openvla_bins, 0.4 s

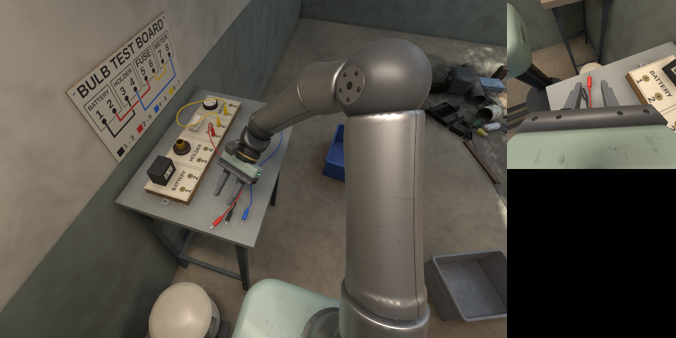R -82 76 681, -47 85 21, -80 -52 30, 35. Camera 1504, 0 -58 -81

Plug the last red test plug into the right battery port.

125 146 132 116 136 133 82
